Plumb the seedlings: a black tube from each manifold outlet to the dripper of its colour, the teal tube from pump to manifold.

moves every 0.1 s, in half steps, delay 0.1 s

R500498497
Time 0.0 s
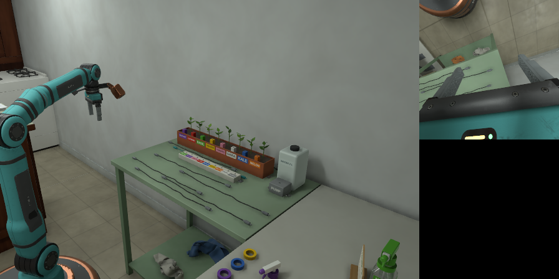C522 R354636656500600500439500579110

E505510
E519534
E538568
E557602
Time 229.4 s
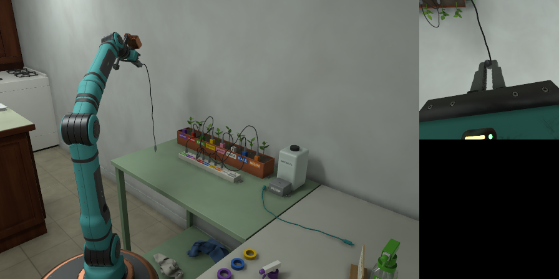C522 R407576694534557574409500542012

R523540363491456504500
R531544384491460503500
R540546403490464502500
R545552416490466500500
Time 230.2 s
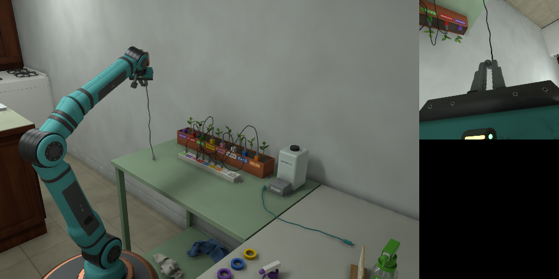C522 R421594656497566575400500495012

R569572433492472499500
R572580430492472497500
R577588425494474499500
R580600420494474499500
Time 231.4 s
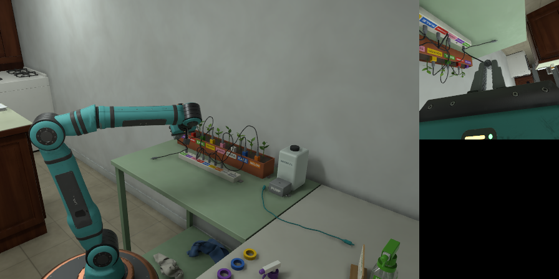C522 R465650613466570563412501452012

R580632421497484498500
R577634423496486500500
R574636426496488500500
R569638433
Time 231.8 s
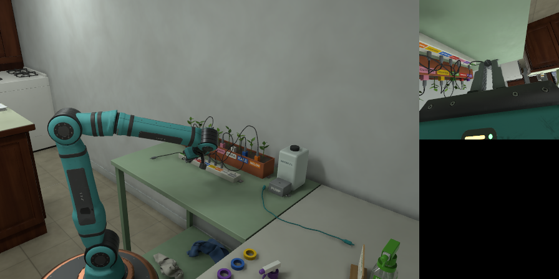C522 R479673599460570559417501444012

R561636440
R549616452
R537592462
R522558476
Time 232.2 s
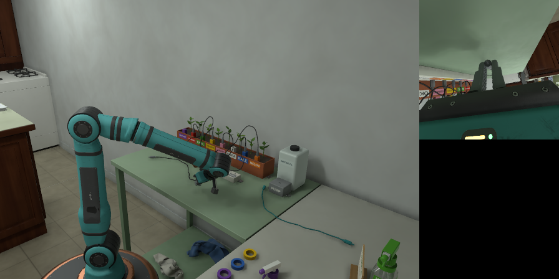C522 R490696589458570558419500442012

R511534485498500499519
R504514495
hold
hold
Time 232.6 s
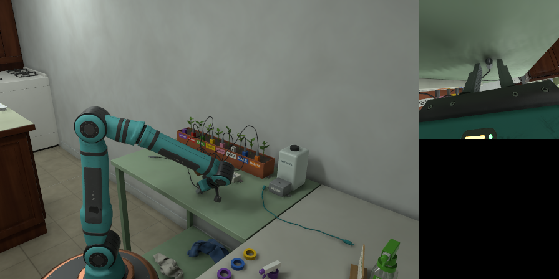C522 R493703586459571558419500442031

R497498500
hold
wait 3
R498498503
hold
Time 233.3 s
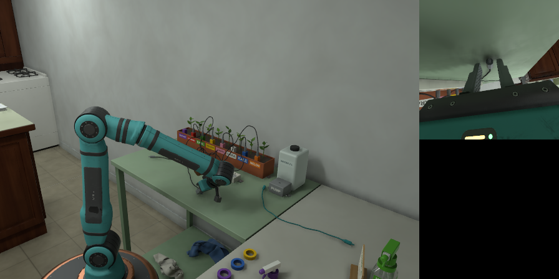C522 R493703586459571557419500442031

hold
hold
R497490500494500495500
R497482500485500489500
R497472500474498481500
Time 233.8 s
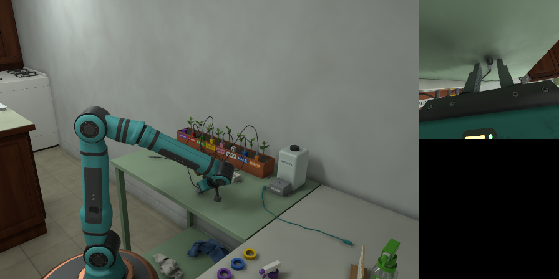C522 R493703587459571557419500442031

R497468498464498474500
R498464499455500467500
R498462499451500462500
R498462499448500460500
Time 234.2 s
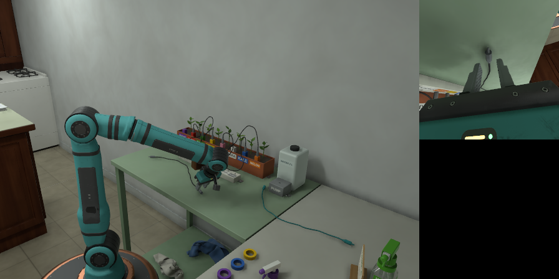C522 R493698587470586540419499441031

R500462497446500458497
R501462498445500460500
R501462498445500460500
R501462498445500460500
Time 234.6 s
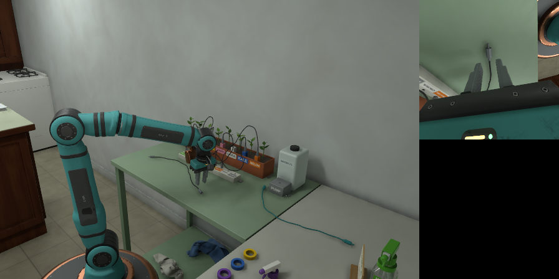C522 R493691586494599508419500441028

R500460497446500459500
R500460497451500462500
R500464497458500470500
R500470497469500478500
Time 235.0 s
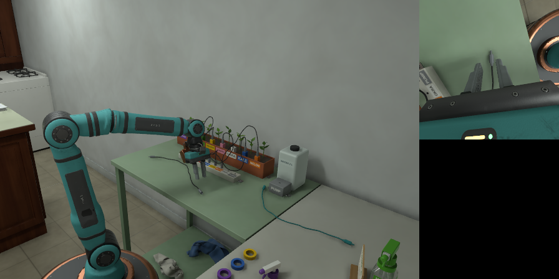C522 R493685586518595475419500441028

R500478497477500484500
R498486499
R498494499
hold
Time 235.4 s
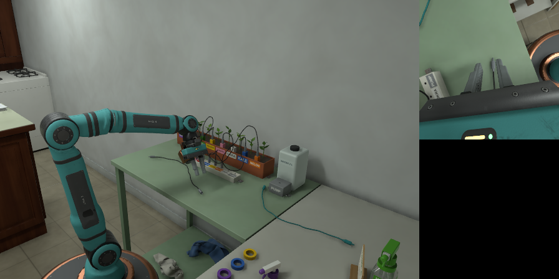C522 R493680586529587460419500442028

hold
hold
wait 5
R498520496500506500500
R498546496500512500500
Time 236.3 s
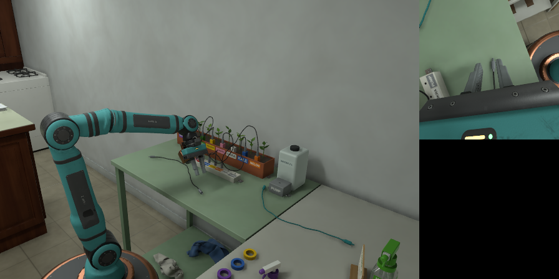C522 R493680586529587460419500442028

R497576498500522500500
R497590498500526500500
R497586498500524500500
R497570498500514500500
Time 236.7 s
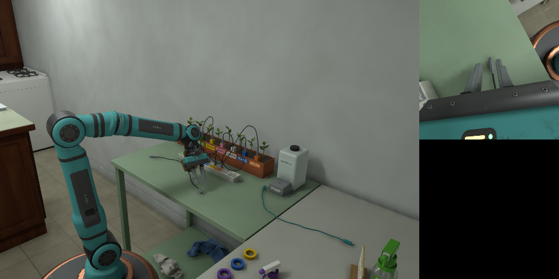C522 R493694585523587456412500453028

R496546498500506500500
R496530498
R498518499
hold
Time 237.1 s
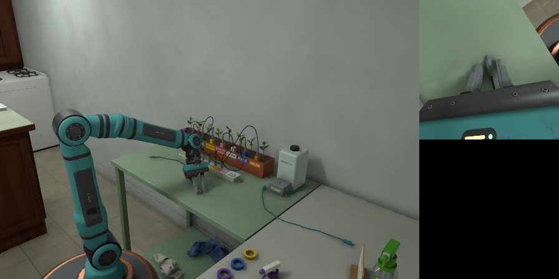C522 R493703585521587455410500457028

R498502499
hold
R498498499500500500472
hold
hold
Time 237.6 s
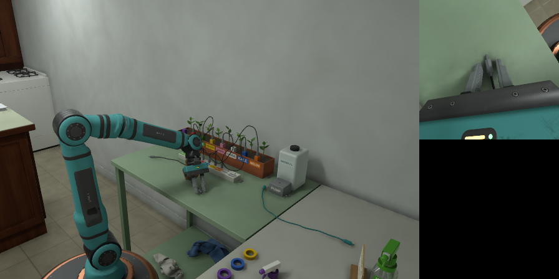C522 R493704585521587455410500457023

hold
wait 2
R501484503502502501500
R505470504507504503500
R514456513519508507500
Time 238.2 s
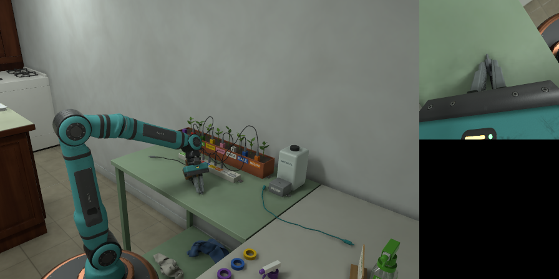C522 R493704585521587455410500457012

R523452522532514512500
R535454533545522516500
R544458540555526519500
R546466543559528518500
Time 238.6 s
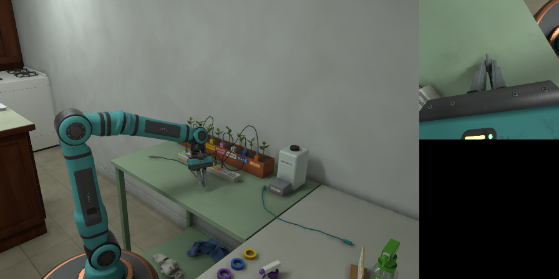C522 R497696589512594469406500465012

R545470542562528516500
R545476541565528514500
R544478541565528511500
R545482543566528506500
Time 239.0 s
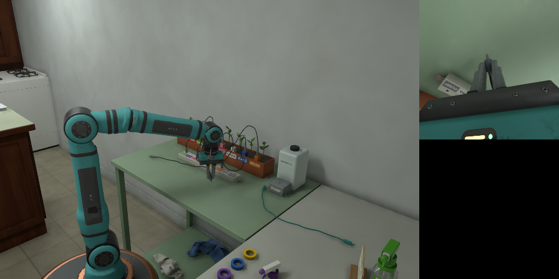C522 R505690597499600506402500482012

R544484545566528503500
R544486546566528500500
R544488548566528499500
R544492552566530496500
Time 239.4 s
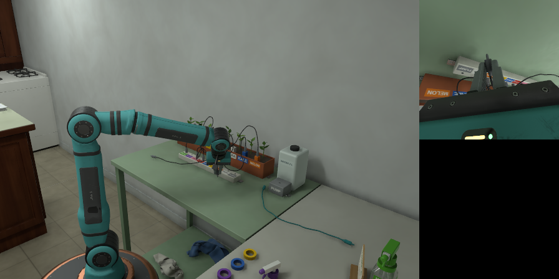C522 R514688605500589546400500499012

R542496554564528494500
R539500557557526491500
R533506556549522490500
R522512549533516492500
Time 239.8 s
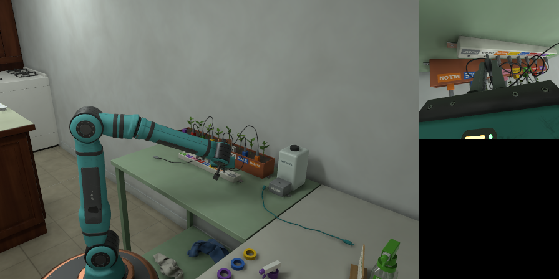C522 R522686615513564576401500517012

R514514540519510494500
R505510523
R500504510504502499500
hold
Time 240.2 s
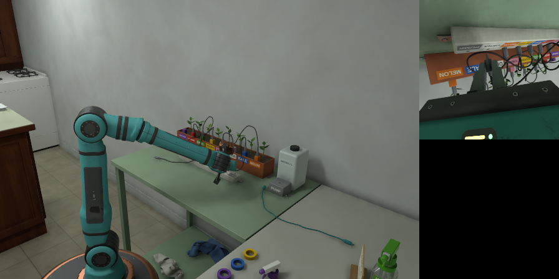C522 R526689622521551584403500524012

hold
hold
hold
hold
R500506515496500501500
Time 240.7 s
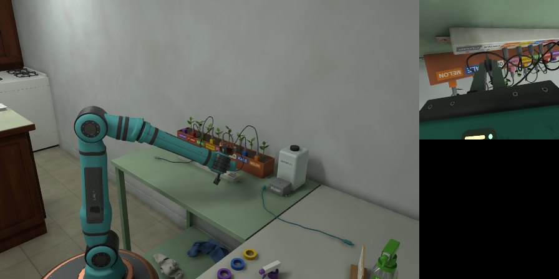C522 R526689623521550584403500525012

R502512526494500501500
R505514536
R504508534
R502502524
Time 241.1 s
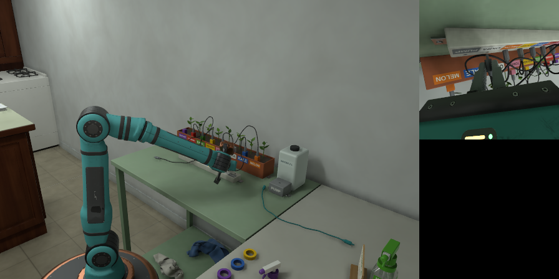C522 R527691626521552583403500525012

R500500515
R499502504
R498508500
R498512500
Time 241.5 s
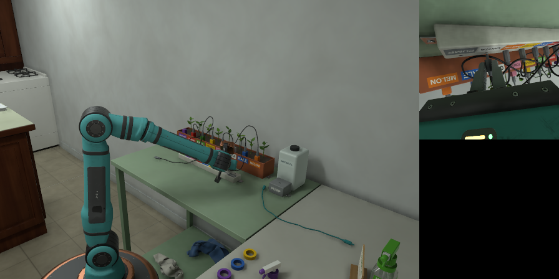C522 R527692630521552583403500525012

R498516500
R499520502498498500500
R499526502496498501500
R499530504494500501500
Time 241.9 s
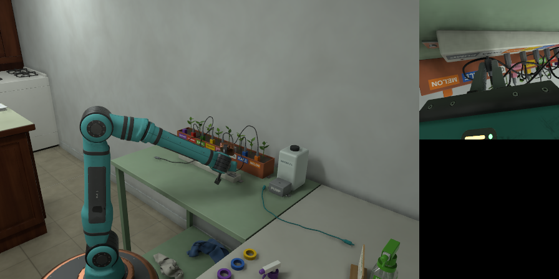C522 R528694629521552583403500525012

R498534507
R498532507493500504500
hold
hold
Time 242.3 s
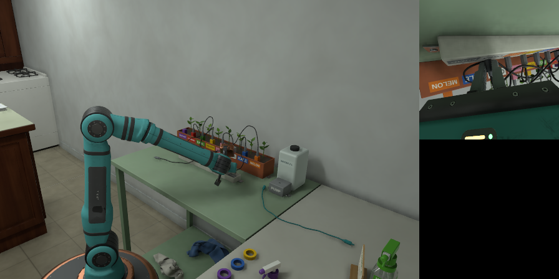C522 R528695630521552583403501525012

hold
R499512502496500501500
R498498500498500500500
R498496500
R496496501500500500500
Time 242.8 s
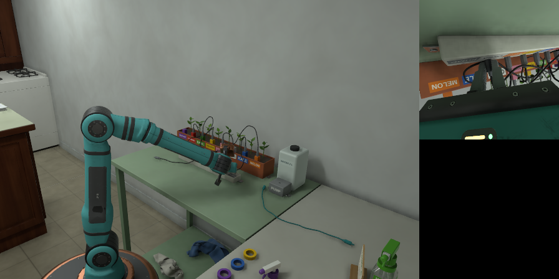C522 R528695630521553583403500524012

hold
hold
hold
R498496500500500500512
R498496499
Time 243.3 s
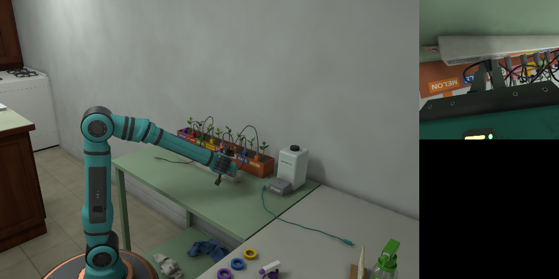C522 R528695630521552582403500524012

R495488487
R491478471
R485458448494506501500
R478446435487516505500
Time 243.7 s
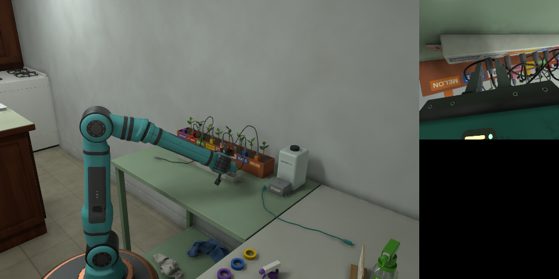C522 R527693628521553582403500524024

R456440441477528508500
R434446465470538513500
R420460500467540514500
R418476527469540515500
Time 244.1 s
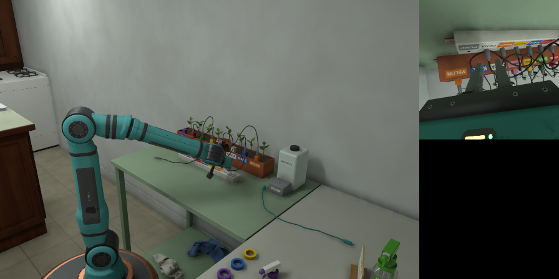C522 R520684618529563572408499538024

R421488543470538517500
R424492548473538518500
R425492546473540520500
R424494549475542523500
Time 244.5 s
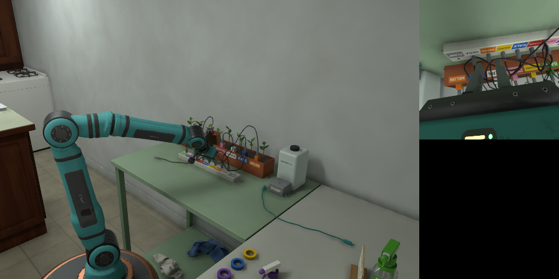C522 R506681624537578550420500560024

R422494550474544528500
R420494555474548531500
R415496558474552535500
R412498561478554538500
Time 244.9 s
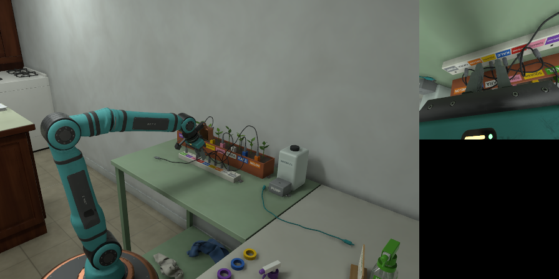C522 R492680633534590526439500579024

R410498561480554542500
R411498561484552543500
R412498565487552547503
R409498565491552547500
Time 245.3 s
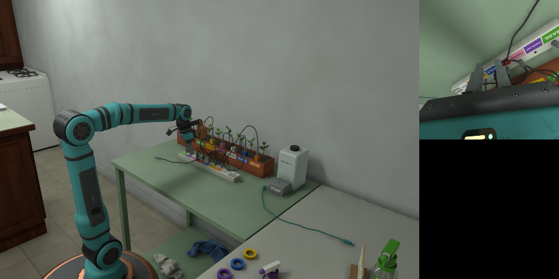C522 R476680645516599505469500595024

R408498566495554548500
R407500566499552546500
R405498570503552546500
R403500573507550546500
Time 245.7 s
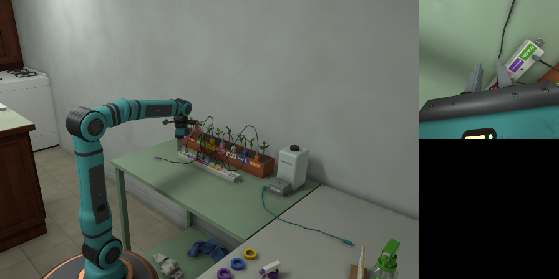C522 R460680657489599500501500600027

R399498576510550545500
R403498574513546540500
R410498568513540534500
R428498556511530528500
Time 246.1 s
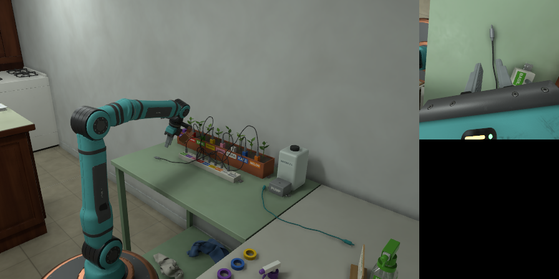C522 R442680671466593511532500595027

R446498543510522520500
R468498526508514512500
hold
hold
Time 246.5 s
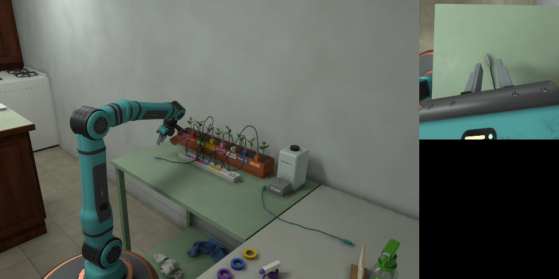C522 R431681679456587522546501589027

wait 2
R499496498
hold
R501496497
hold
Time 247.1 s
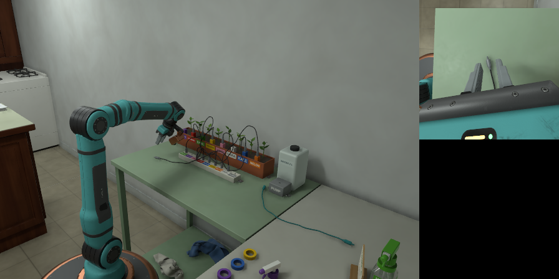C522 R431680680456587523547500588027

hold
hold
R495520496500496500500
R490544494500494500500
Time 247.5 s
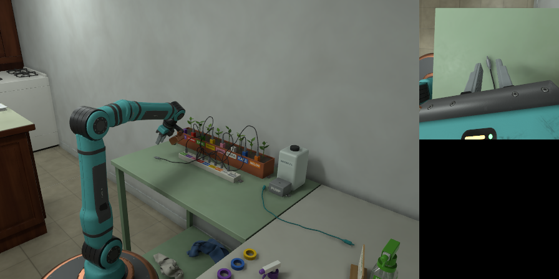C522 R431680680456587523547500588027

R487576493500488500500
R485590492500486500500
R488586493500488500500
R490568493
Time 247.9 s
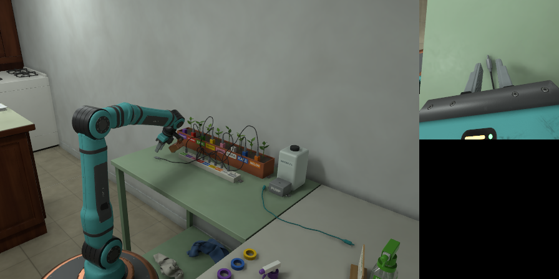C522 R429694679454587520540500592027

R496546495
R498532496
R499518498
R499508498
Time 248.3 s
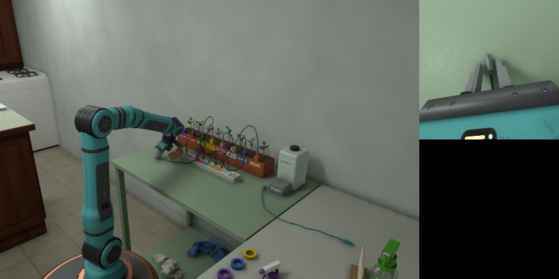C522 R428703678454587519539500592027

hold
hold
R499498498500500500473
hold
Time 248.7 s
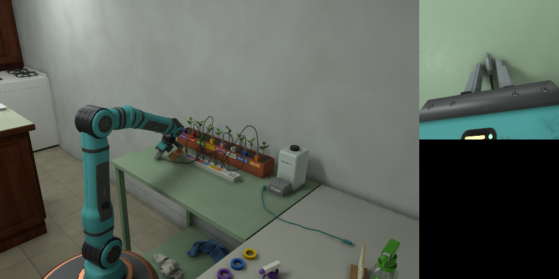C522 R428704678454587519539500592025

hold
hold
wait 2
R506482493499498498500
R514466487498496496500
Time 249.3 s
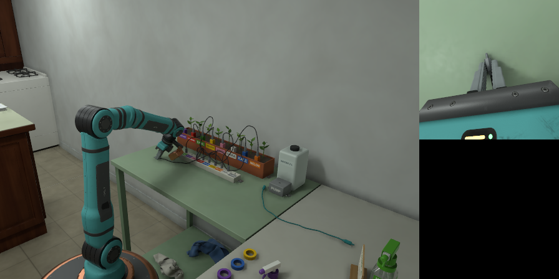C522 R428704678454587519539500592012

R533448475497488488500
R552440464494482481500
R575436451491472471500
R591434440489466463500
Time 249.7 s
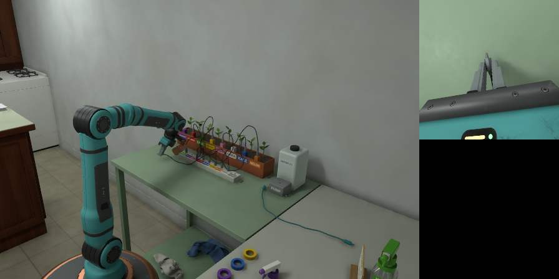C522 R435695674460591513531500595012

R601438434491462457500
R601442432493460452500
R600448434495458450500
R597452435498458448500
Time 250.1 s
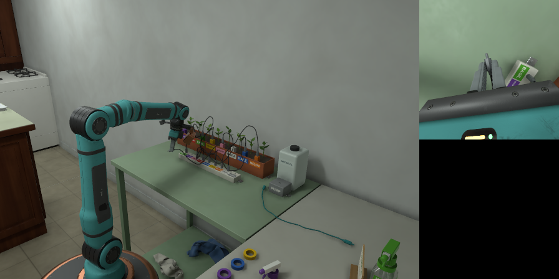C522 R453685663483599502508499600012

R597454435502456448500
R595454436505456448500
R598456440509456449500
R598460443514456450500
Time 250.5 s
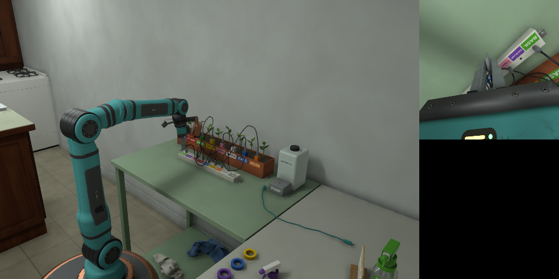C522 R470677651514599503481500598012

R601462448518456449500
R605462453520456450500
R609464463523456453500
R613468471526458455500
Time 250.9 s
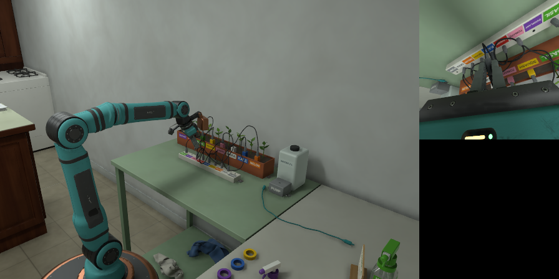C522 R489670643539590521454500589012

R614476486528460458500
R611480499530462462500
R606488515527466468500
R600496530526470472500
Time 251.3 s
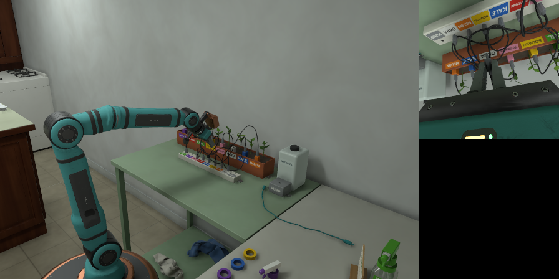C522 R509666641550573546433499574012

R594502543526472475500
R585508554526474478500
R575512559523476480500
R555514556517484486500
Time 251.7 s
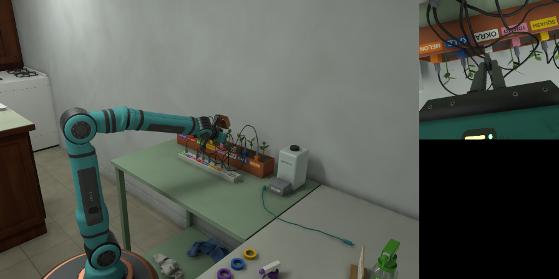C522 R526667649550557565421499561012

R537510543511490492500
R517504525
hold
hold
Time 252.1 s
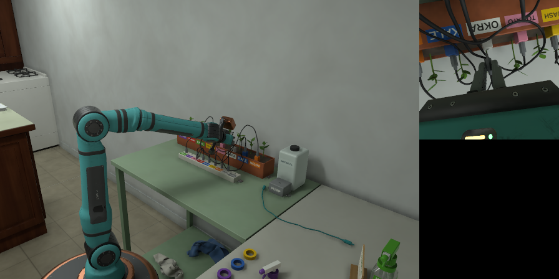C522 R533669656548550572417500556012

hold
hold
hold
R497496499
R496496501
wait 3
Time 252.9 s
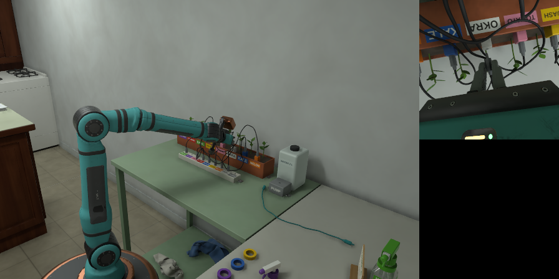C522 R532669657548550572417500556012

R506504508501500497500
R512510518502500496500
R516514528
R516508528
